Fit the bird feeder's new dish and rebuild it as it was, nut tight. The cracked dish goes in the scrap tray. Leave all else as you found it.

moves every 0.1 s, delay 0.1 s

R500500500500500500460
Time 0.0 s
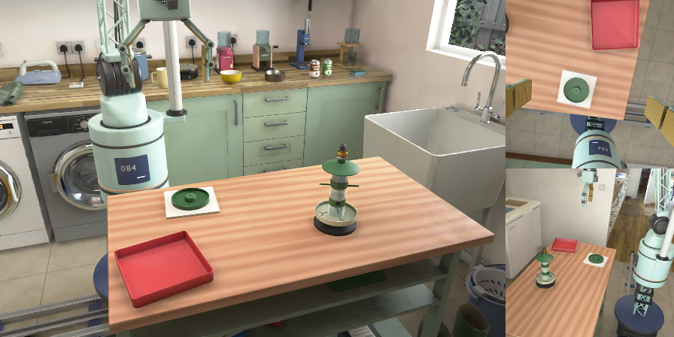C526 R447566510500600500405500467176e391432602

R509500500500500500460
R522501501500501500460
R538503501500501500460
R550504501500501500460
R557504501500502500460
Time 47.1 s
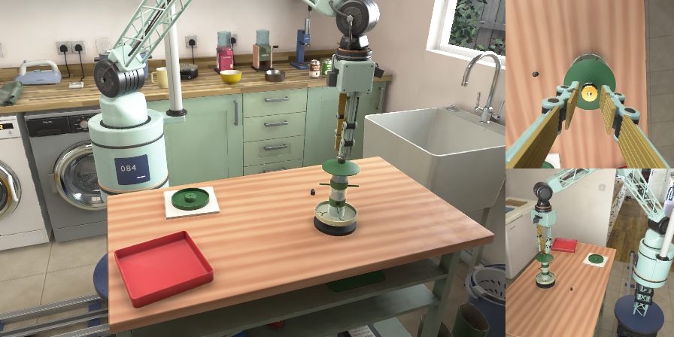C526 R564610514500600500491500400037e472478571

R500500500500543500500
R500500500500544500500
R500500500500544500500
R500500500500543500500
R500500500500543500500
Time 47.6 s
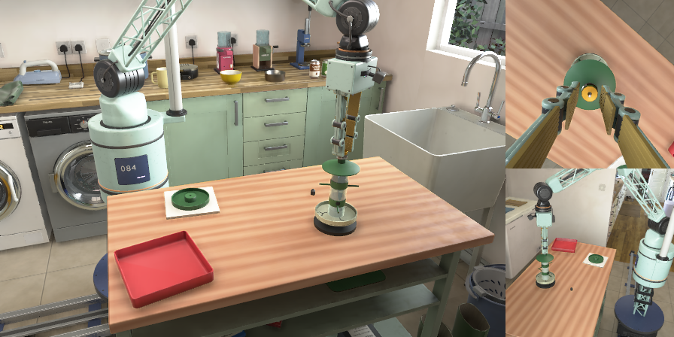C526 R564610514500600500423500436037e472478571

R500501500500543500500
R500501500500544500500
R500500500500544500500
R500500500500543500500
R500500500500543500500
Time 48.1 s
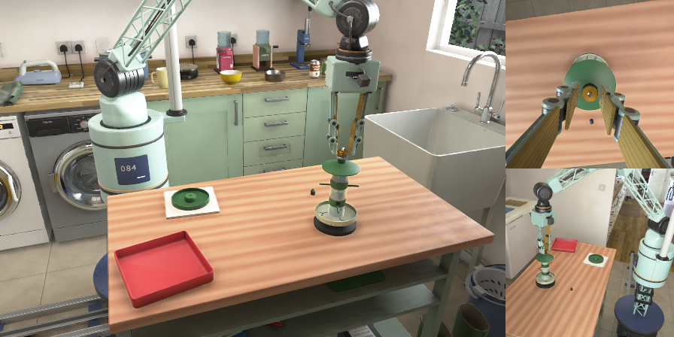C526 R564610514500600500400500509037e473478571

R500500500500544500500
R500500500500544500500
R500500500500543500500
R500500500500543500500
R500500500500543500500
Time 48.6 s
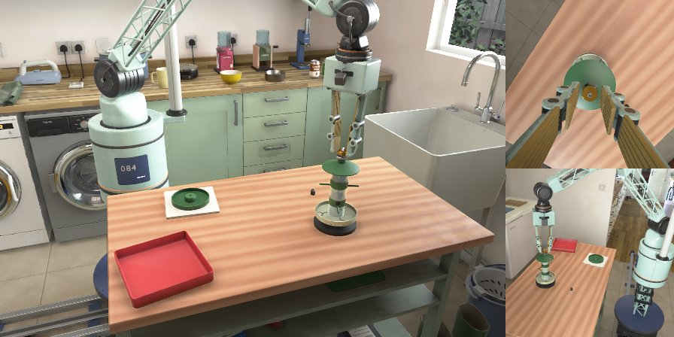C526 R564610514500600500436500577037e473478571

R500500500500543500500
R500501500500544500500
R500501500500544500500
R500500500500543500500
R500500500500540500500
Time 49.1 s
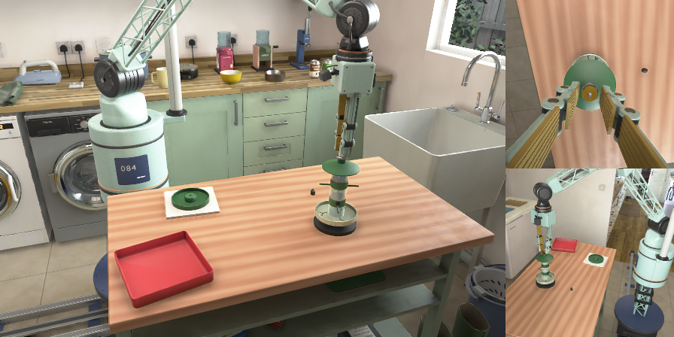C526 R564610514500600500509500600037e473478571

R500500500500526500500
hold
hold
R500500500500500500463
hold
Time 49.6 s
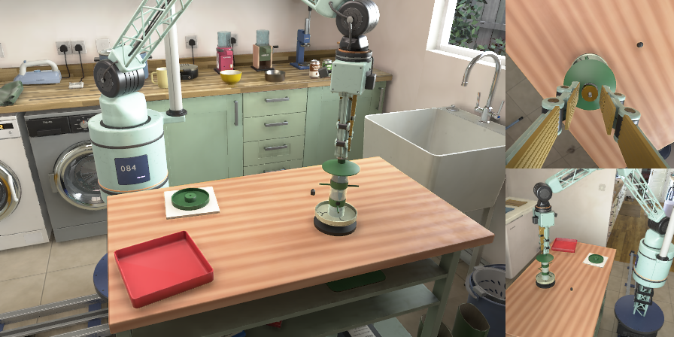C526 R564610514500600500539500592037e473478571

hold
hold
hold
hold
hold
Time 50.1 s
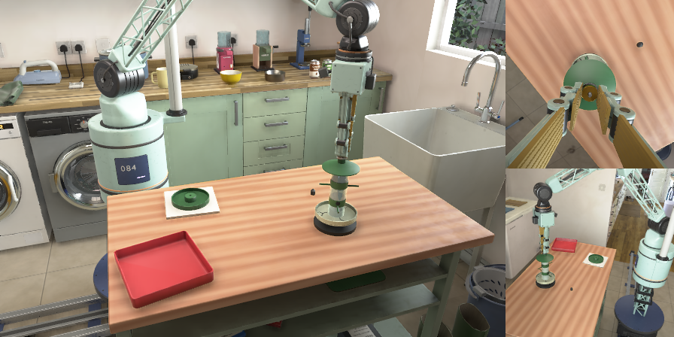C526 R564610514500600500539500592026e473478571

hold
R500500500500482500500
R500500500500465500500
R500500500500456500500
R500500500500457500500
R500500500500457500500
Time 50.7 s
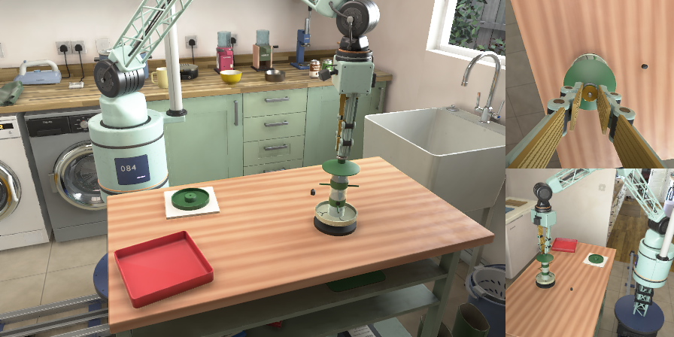C526 R564610514500600500485500599026e473478571

R500500500500456500500
R500500500500456500500
R500500500500456500500
R500500500500457500500
R500500500500457500500
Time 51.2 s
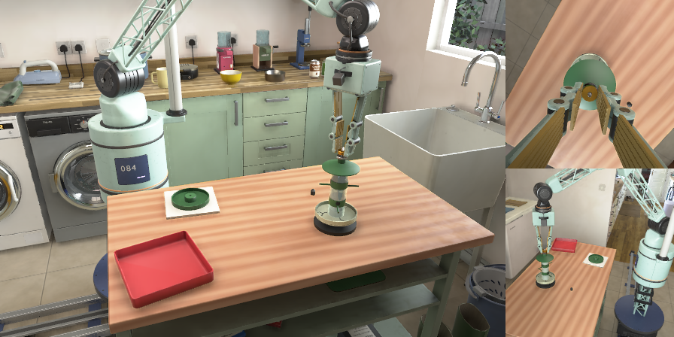C526 R564610514500600500419500559026e473478571

R500500500500457500500
R500500500500456500500
R500500500500456500500
R500500500500457500500
R500500500500457500500
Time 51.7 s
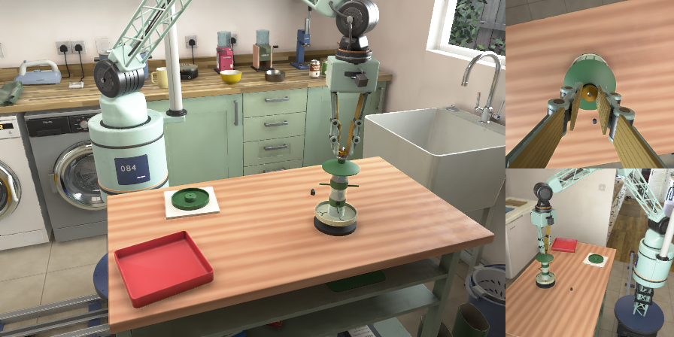C526 R564610514500600500401500485026e473478571

R500500500500456500500
R500500500500456500500
R500500500500457500500
R501500500500457500500
R500500500500456500500
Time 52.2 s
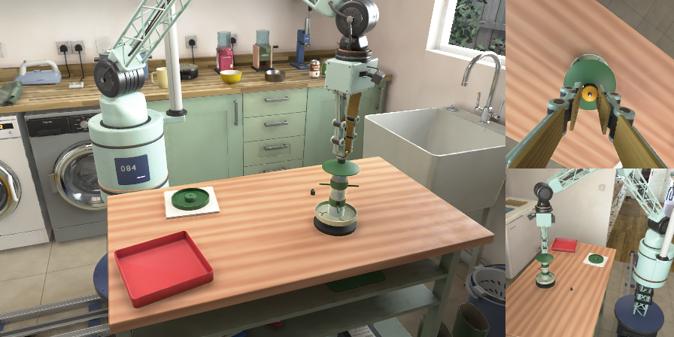C526 R564610514500600500441500419026e473478571

R500500500500456500500
R500499500500457500500
R500499500500457500500
R500500500500457500500
R500500500500457500500
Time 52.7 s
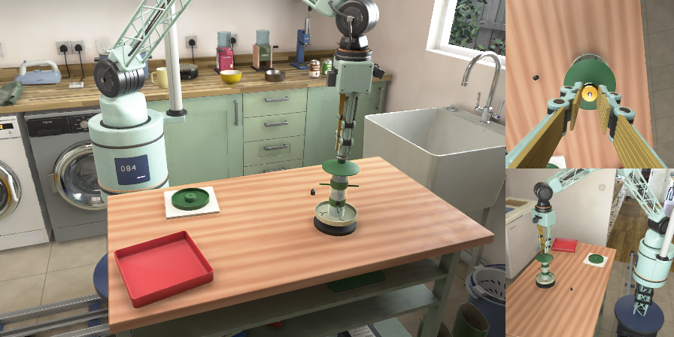C526 R564610514500600500516500401026e472478571

R500500500500457500500
R500500500500456500500
R500500500500456500500
R500500500500457500500
R500499500500457500500
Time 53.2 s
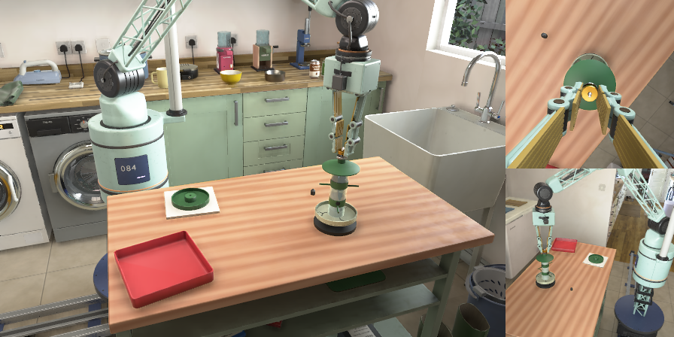C526 R564610514500600500581500441026e472478571

R500499500500456500500
R500499500500456500500
R500499500500457500500
R500499500500457500500
R500499500500457500500
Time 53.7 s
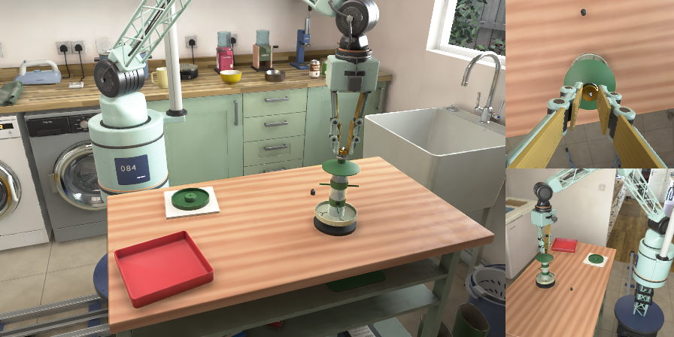C526 R564609514500600500599500516026e472478571

R500500500500456500500
R500500500500456500500
R500499500500460500500
R500499500500474500500
hold
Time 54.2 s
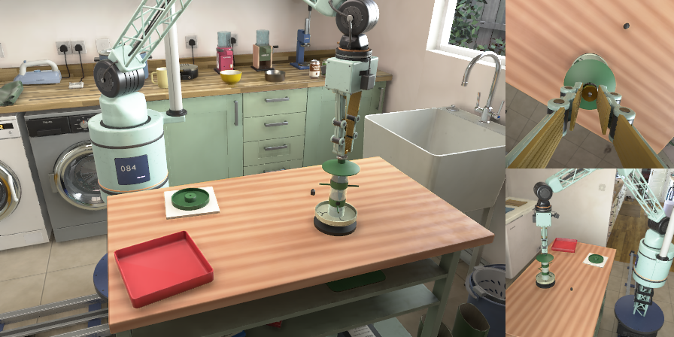C526 R564609514500600500566500575026e472478571

hold
hold
R500487500
R500475500500501500500
R499470499500505500500
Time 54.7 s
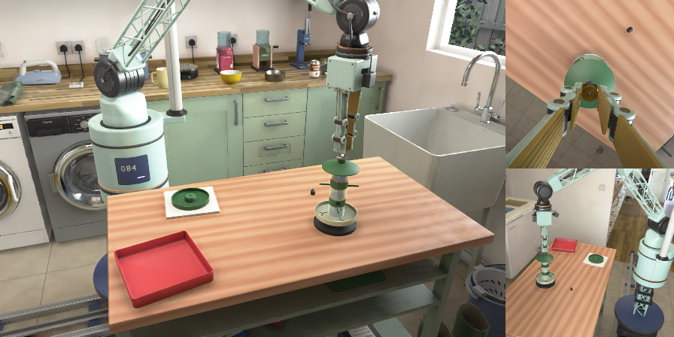C526 R564604514500600500566500576026e471476572

R499478497500510500500
R497487493500515500500
R495495489500518500500
R492505483500519500500
R489512478501519500500
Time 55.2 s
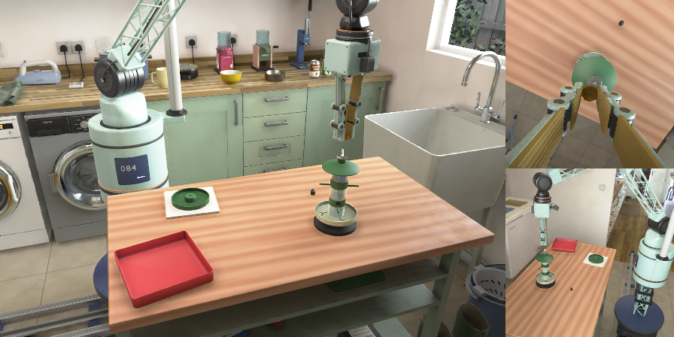C526 R562599509500600500583500556026e469475570

R486520473501519500500
R484525469500518500500
R485528470499518500500
R487527474499517500500
R489525479498518500500
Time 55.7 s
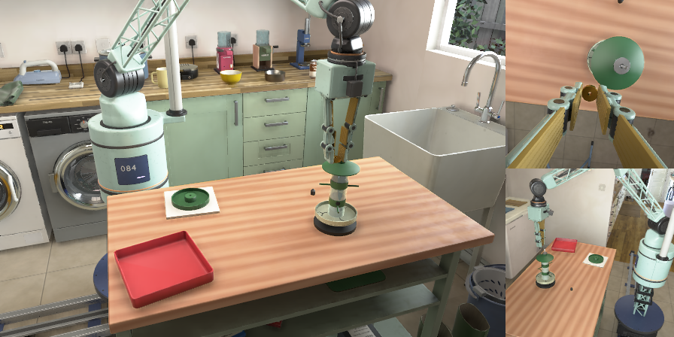C526 R555611495500600501597500526026e468481560

R490526481499519500500
R491528483499519500500
R492530484499519500500
R493532486499519500500
R494535487499519500500
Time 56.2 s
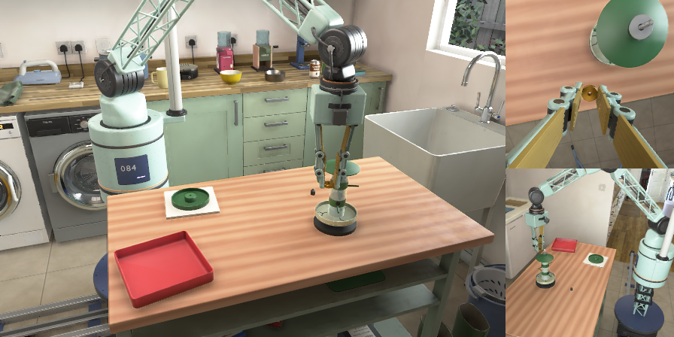C526 R551626486500600501600500492026e470488553

R494537488499519500500
R495539490499519500500
R496541492499519500500
R497542494499519499500
R497544495499519499500
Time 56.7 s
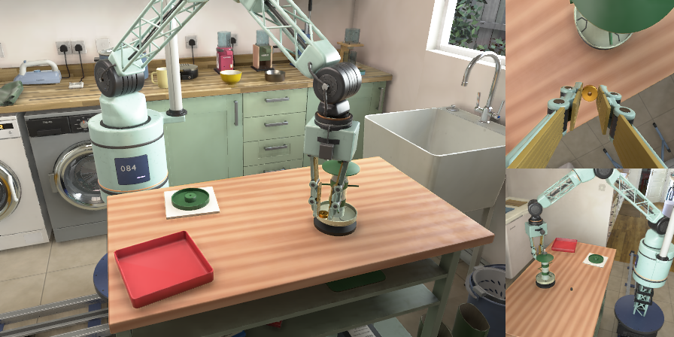C526 R549647481499600500591501458026e474498546

R498545496499519499500
R499543498500517500500
R499537499500513500500
R500526500499507499500
R500518500
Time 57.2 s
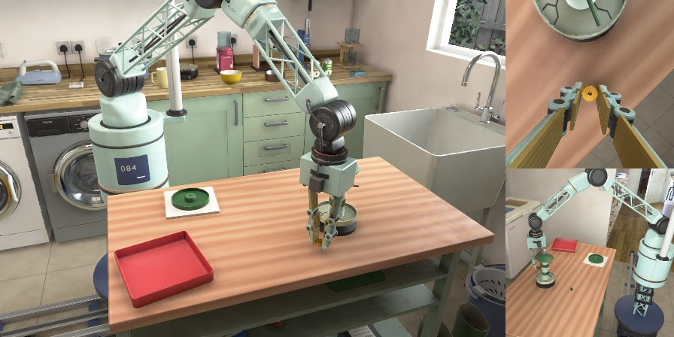C526 R548667480500600501577501436026e478509540

R500508500
R500503500500500500500
hold
hold
R500500500500500500522
hold
